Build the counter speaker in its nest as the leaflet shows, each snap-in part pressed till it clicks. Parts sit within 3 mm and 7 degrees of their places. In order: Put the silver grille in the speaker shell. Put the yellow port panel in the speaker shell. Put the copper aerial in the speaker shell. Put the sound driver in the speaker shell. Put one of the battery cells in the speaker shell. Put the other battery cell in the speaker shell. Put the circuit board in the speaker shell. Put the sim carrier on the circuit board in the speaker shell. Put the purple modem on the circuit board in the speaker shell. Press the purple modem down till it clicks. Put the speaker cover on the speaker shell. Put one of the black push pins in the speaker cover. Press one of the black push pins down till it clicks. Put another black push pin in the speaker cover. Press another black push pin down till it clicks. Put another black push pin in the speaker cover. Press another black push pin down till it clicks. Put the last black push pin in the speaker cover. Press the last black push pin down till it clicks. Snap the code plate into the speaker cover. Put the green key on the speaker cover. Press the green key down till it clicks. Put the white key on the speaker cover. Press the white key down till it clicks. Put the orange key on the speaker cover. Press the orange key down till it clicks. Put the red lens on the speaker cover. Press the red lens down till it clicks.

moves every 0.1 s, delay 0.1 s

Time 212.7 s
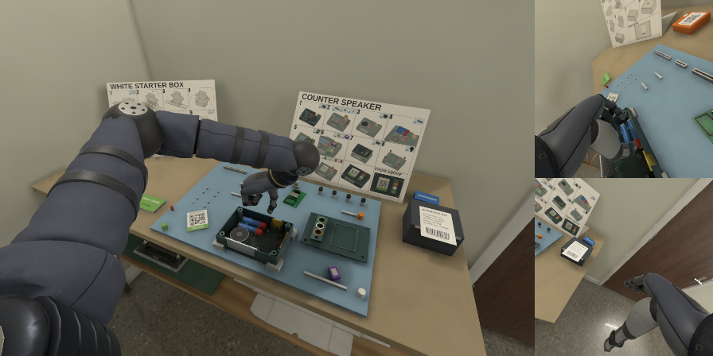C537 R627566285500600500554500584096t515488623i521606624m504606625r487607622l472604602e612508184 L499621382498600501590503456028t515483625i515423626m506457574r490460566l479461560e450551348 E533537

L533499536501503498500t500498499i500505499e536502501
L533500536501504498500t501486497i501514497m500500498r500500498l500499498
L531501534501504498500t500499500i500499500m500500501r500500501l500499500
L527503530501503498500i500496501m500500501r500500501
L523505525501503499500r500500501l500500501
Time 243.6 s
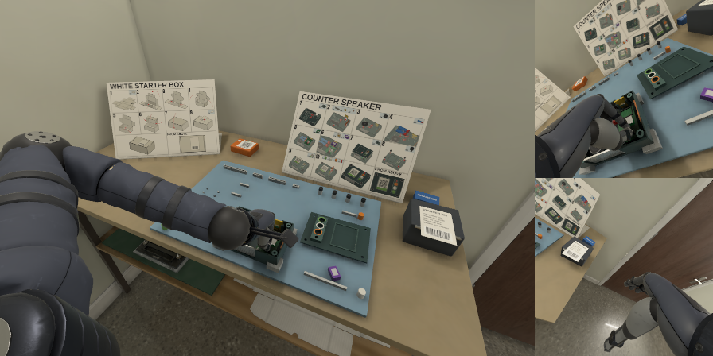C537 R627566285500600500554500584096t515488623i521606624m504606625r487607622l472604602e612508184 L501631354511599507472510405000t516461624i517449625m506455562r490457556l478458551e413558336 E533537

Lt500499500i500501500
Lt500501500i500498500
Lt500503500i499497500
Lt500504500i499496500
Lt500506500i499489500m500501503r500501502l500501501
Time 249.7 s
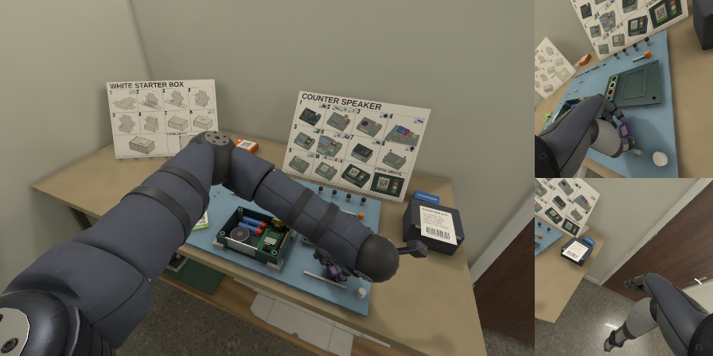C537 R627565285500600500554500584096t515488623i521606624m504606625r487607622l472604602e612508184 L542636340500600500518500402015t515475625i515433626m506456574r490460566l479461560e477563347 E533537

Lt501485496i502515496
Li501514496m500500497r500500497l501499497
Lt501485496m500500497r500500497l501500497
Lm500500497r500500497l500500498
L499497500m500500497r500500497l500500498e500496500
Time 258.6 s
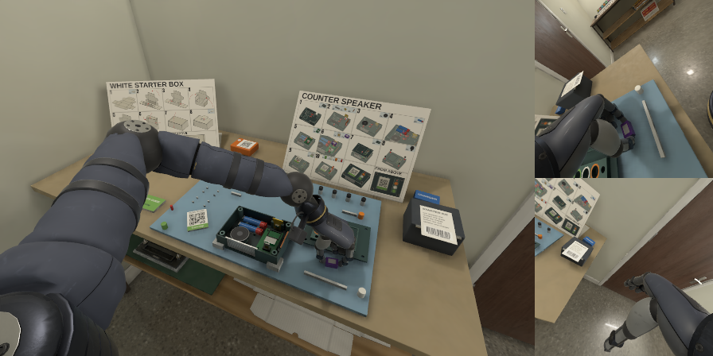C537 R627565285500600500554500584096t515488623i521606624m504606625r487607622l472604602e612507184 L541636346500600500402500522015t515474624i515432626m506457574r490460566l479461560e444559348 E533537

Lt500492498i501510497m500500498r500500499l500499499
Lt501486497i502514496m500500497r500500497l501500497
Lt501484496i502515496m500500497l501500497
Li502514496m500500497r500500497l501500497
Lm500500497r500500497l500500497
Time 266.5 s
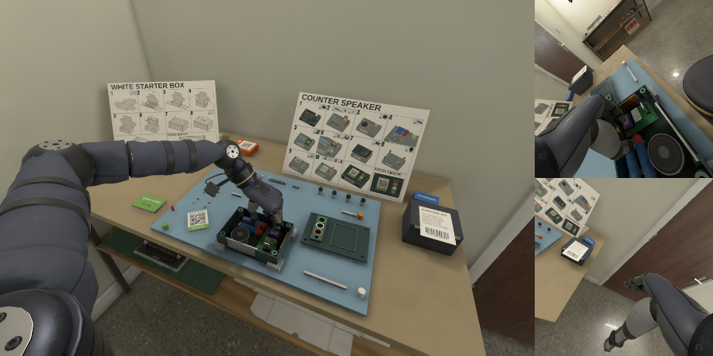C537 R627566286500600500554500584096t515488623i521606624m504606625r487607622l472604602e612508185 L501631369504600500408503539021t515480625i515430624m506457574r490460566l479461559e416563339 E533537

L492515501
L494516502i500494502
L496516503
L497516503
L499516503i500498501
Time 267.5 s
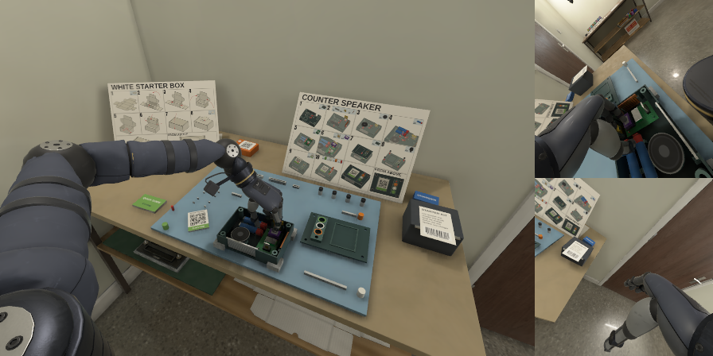C537 R627565286500600500554500584096t515488623i521606624m504606625r487607622l472604602e612508185 L501630369504600499408504539021t515480625i516430626m506457574r490460566l479461559e416563339 E533537

L495516501i498492501
L495516501i498491501
hold
hold
Li499493501
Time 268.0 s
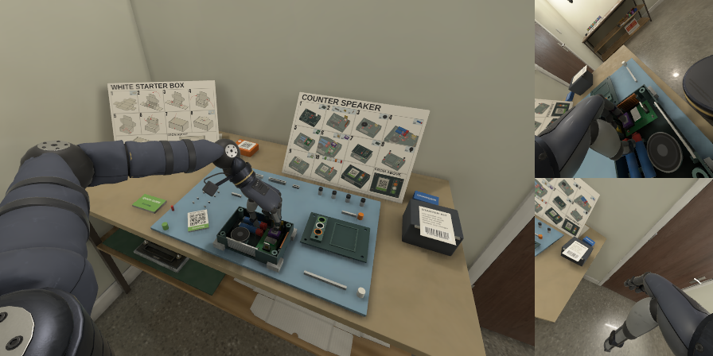C537 R627565286500600500554500584096t515488623i521606624m504606625r487607622l472604602e612508185 L500630369504600500408504539023t515480625i515428626m506457574r490460566l479461559e416563339 E533537

hold
Li499492500
L498515501i500492500
L498510501
L499503501
L500498500
L501494499i499496501
L501487500i500500501e500491501
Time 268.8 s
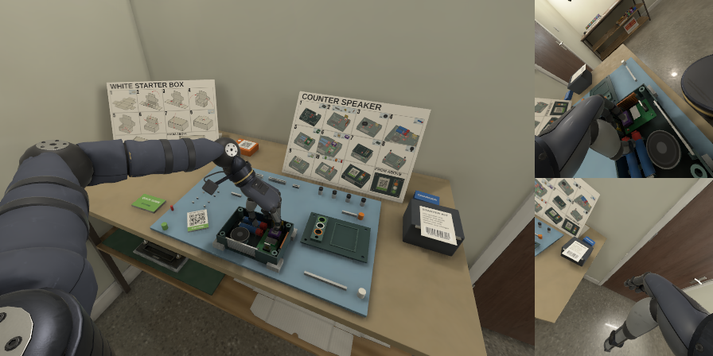C537 R627565285500600500554500584096t515488623i521606624m504606625r487607622l472604602e612508184 L499630368501600499408501539026t515480625i515421625m506457574r490460566l479461559e415562338 E533537

L500482501i500505500
L501482502i500506500
L502485504i500505499
L501492503
hold
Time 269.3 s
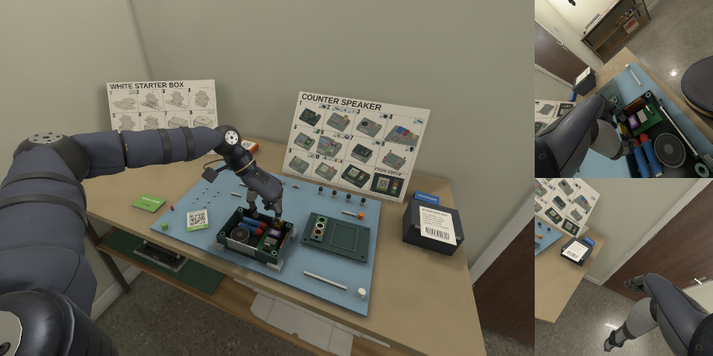C537 R627565285500600500554500584096t515488623i521606624m504606625r487607622l472604602e612508184 L500621370501600500408501539024t515480625i515426625m506457574r490460566l479461559e416559338 E533537

L500500500
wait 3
Lt500503500i500495501
Lt500513501i500485502
Lt500524500i500475500
Lt500527498i500475497
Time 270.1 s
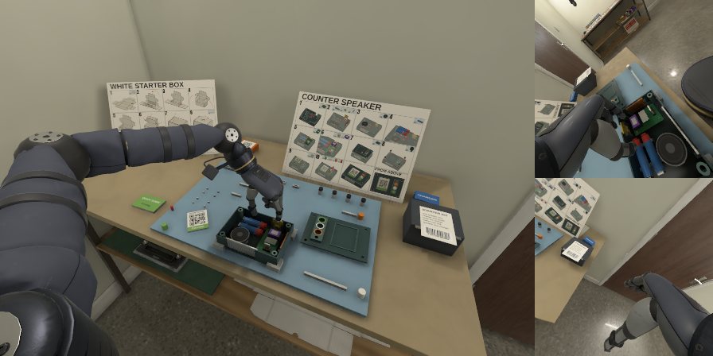C537 R627566285500600500554500584096t515488623i521606624m504606625r487607622l472604602e612508184 L500621370500600500408500539045t515493626i515410627m506457574r490460566l479461559e416559338 E533537

Lt501519497
hold
Lt500503499
hold
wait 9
L510500501t500491502i500509502
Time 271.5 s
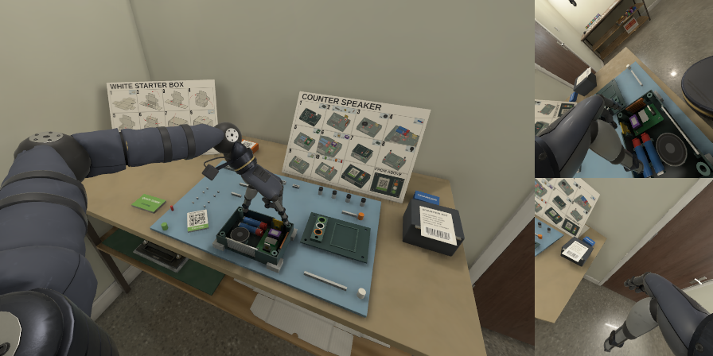C537 R627566285500600500554500584096t515488623i521606624m504606625r487607622l472604602e612508184 L500621370500600500408500539071t515512623i515395624m506457574r490460566l479461559e416559338 E533537

L521500502t500485501i500517498
L532501502t500485498i500516496
L540501503t500489494i500512488
L546501503500499501500t500489487i501512485e538498514
L547502503t501490485i502510488e541496513
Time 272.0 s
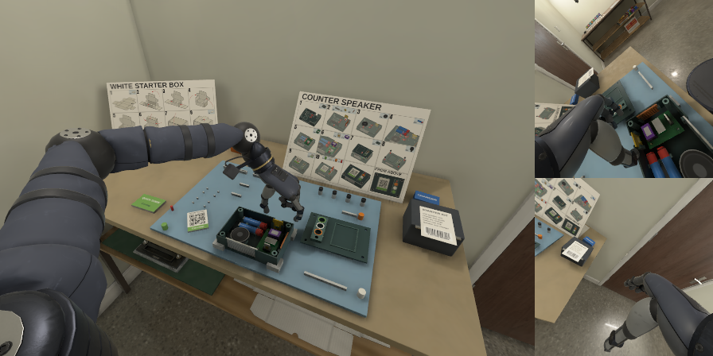C537 R627566285500600500554500584096t515488623i521606624m504606625r487607622l472604602e612508184 L516622371500600500408500539041t515493620i515418616m506457574r490460566l479461559e431559345 E533537

L544504503501499500500t501490489i501503495
L538508502t500495494i500502499
L529512502t500497498i500501500
L520514501i500503500
L510514501t501497500i501506499m500500498r500500498l500499499
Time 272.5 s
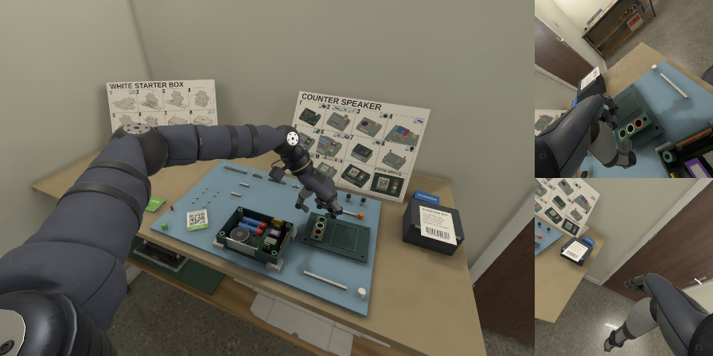C537 R627565285500600500554500584096t515488623i521606624m504606625r487607622l472604602e612508184 L536626373499600500407499538025t516481606i516425608m506457574r490460566l479461559e448562349 E533537

L503512500t501500500i500501500m500500501r500501500l500500501
L500507500i500498500m500500501r500500501l500500501
L500502500t500501500m500500501r500500501
hold
L500500500500499500500
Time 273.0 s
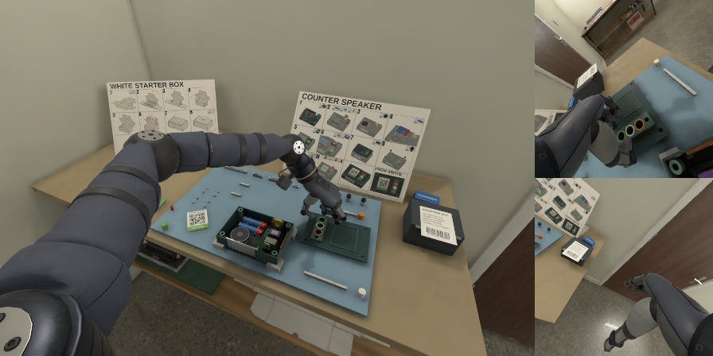C537 R627565285500600500554500584096t515488623i521606624m504606625r487607622l472604602e612508184 L538630373500600500407500538024t517481606i517426607m506457575r490460566l479461560e450564349 E533537

hold
hold
hold
L499506497
L498512494
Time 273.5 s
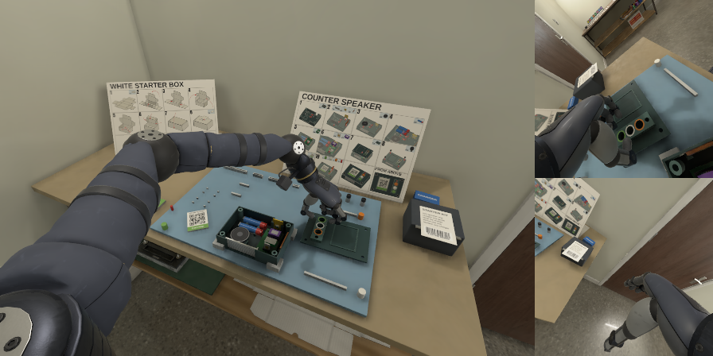C537 R627565285500600500554500584096t515488623i521606624m504606625r487607622l472604602e612508184 L538631372500600500407500537024t517481606i517426607m506457574r490460566l479461560e449564349 E533537

L498516495
L499517498
L500514500e503505500
L500509500e502501500
L500504500
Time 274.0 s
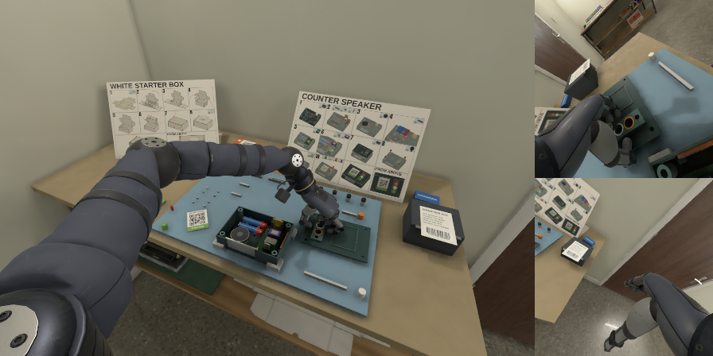C537 R627565285500600500554500584096t515488623i521606624m504606625r487607622l472604602e612508184 L537638371500600500407500537024t517481606i517426607m506457574r490460566l479461560e449567348 E533537

hold
Li499499501
hold
Lt500496500i500503501
L499503500i500504501
L499504500t500496500
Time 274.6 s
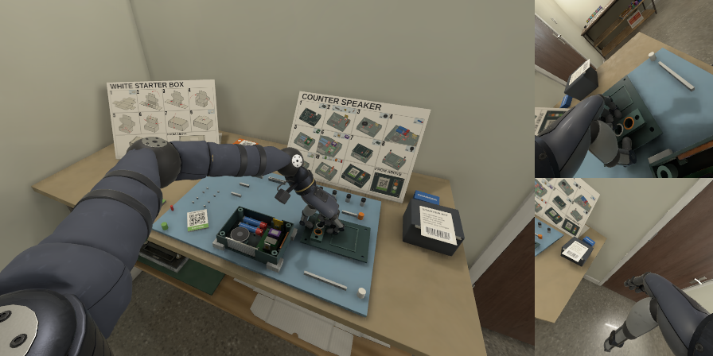C537 R627565285500600500554500584096t515488623i521606624m504606625r487607622l472604602e612508185 L538638371500600500407500537020t517478606i517429607m506457574r490460566l479461560e449567349 E533537

Lt500497500i500504501
Lt500499500i500504501
Lt500502500i500504501
Li500504501
L499501500i500504501
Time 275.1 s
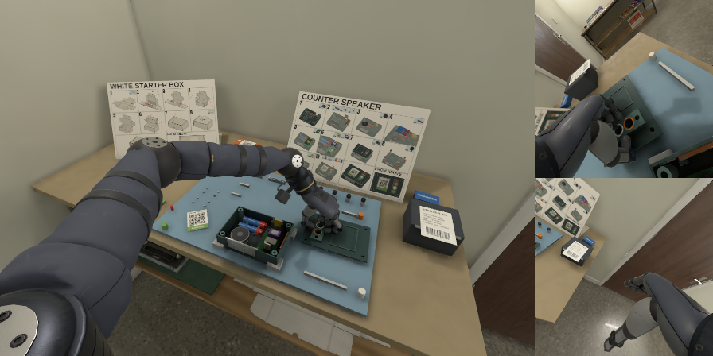C537 R627565285500600500554500584096t515488623i521606624m504606625r487607622l472604602e612508185 L538638371500600500407500537018t517478606i517434607m506457574r490460566l479461560e450567349 E533537

L498497500500499501500i500502501
L498494500500497501500t500495499i500502499m500500499r500500499l500500499
L499492500500495500500t501490498i501506497m500500497r500500497l501500497
L498490499500491500500t501488497i502510495m500500497
L497489499500486500500i502511494m500500497r500500497l501499497
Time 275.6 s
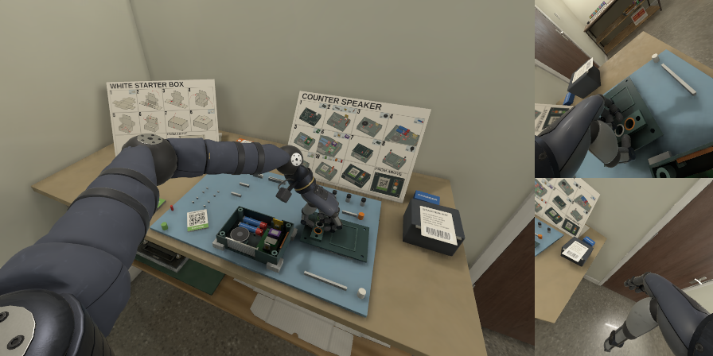C537 R627565285500600500554500584096t515488623i521606624m504606625r487607622l472604602e612508184 L537635371499600500404499529015t517475606i517435608m506457572r490460564l479461557e447564348 E533537

L495490498500483500500t501488496i503513494m500500497r500500497l501500497
L494491498501482501500m500500497r500500497l500500498e488481498
L494492498501482501500m500500497r500500497l500500498e490480498
L494493498501482500500e490478497
L493494498500482500500i501514493m500500497r500499497l500499498
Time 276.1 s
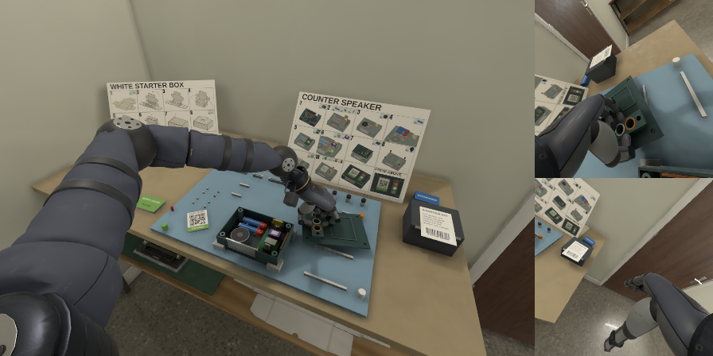C537 R627566285500600500554500584096t515488623i521606624m504606625r487607622l472604602e612508184 L534631370498600501400498496014t517474607i519434609m506457567r490460559l479460554e440555347 E533537

L493493498500482501500
L493495497501482501500m500500497l500499498e493488497
L493495497501481501500i502513493m500499498r500499499e491494497
L493496498501481500500
L493495499501481500500
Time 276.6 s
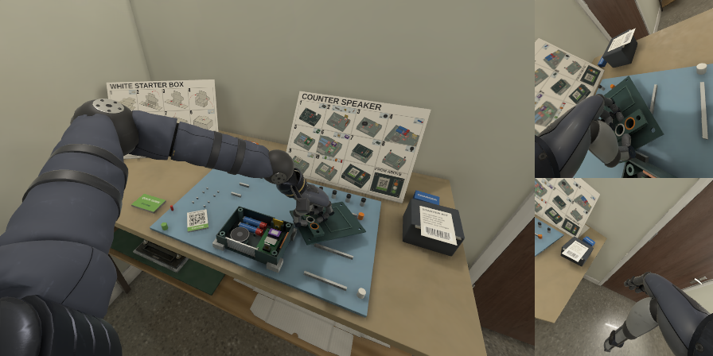C537 R627565285500600500554500584096t515488623i521606624m504606625r487607622l472604602e612508184 L530628369497600501408497462014t517474607i519434609m506456564r490459557l478459551e436548345 E533537

L493496498501481501500i502514493m500499499r499499499l500499499
L493496497501482501500
L493496497501482500500
L492496498501481500500
L492497498501481501500
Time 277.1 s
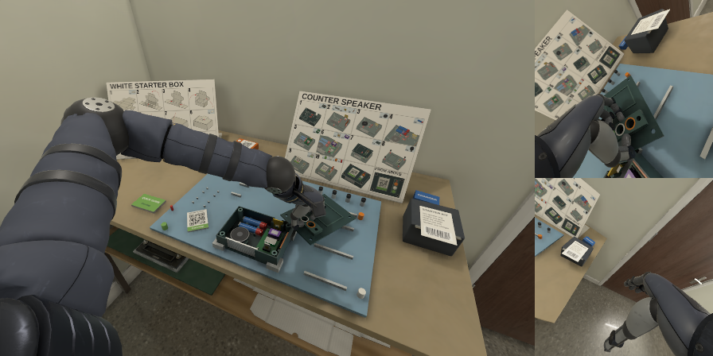C537 R627565285500600500554500584096t515488623i521606624m504606625r487607622l472604602e612508184 L525626368495600502427498432015t517474607i519434609m506455563r490458556l478458551e434549345 E533537

L493497497501482501500e504498501
L493497497501482500500e505497501
L493497497502482500500e506497501
L493498497502482501500
L492498497501482501500
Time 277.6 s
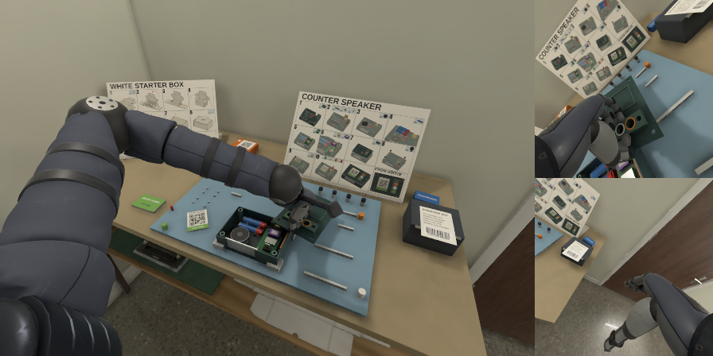C537 R627565285500600500554500584096t515488623i521606624m504606625r487607622l472604602e612508184 L521625366494600502455499411015t517474607i519434609m506455563r490458556l478458551e437548346 E533537

L492497498501482500500
L493498497502482501500
L493498497502482501500
L493498498502482501500
L493498498502482500500e512498502
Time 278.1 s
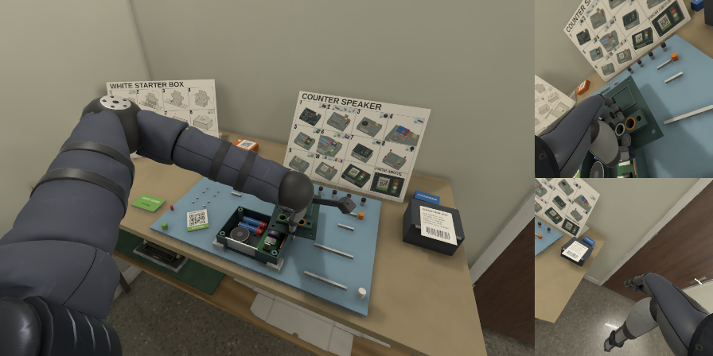C537 R627565285500600500554500584096t515488623i521606624m504606625r487607622l472604602e612507184 L517624365492600503488502401015t517474607i519434609m506455563r490458556l478458551e442548347 E533537

L492498498502481500500e512498502
L492498497502481501500e513498502
L493498497501482501500e511501502
L493498498502482500500e512500501
L492499498502482500500e514496500
